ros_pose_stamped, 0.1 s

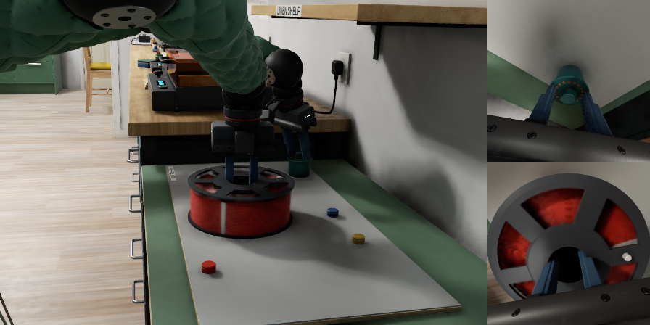R 660 -212 70, 1 1 -100, 98 -20 1, 30. L 870 5 67, 29 10 -95, -34 94 0, 40. Camera 389 -1077 388, 29 91 -29, 96 -30 3
right_pose: {position: {x: 0.6605, y: -0.2117, z: 0.0703}, orientation: {x: -0.774, y: -0.634, z: -0.006, w: 0.002}}
right_gripper: {position: 0.0301}
left_pose: {position: {x: 0.8701, y: 0.0047, z: 0.0667}, orientation: {x: -0.169, y: 0.974, z: 0.027, w: 0.152}}
left_gripper: {position: 0.0399}

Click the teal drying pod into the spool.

right_pose: {position: {x: 0.6617, y: -0.2113, z: 0.0508}, orientation: {x: -0.909, y: -0.416, z: 0.000, w: 0.001}}
right_gripper: {position: 0.0349}
left_pose: {position: {x: 0.8704, y: 0.0049, z: 0.0667}, orientation: {x: -0.169, y: 0.974, z: 0.027, w: 0.152}}
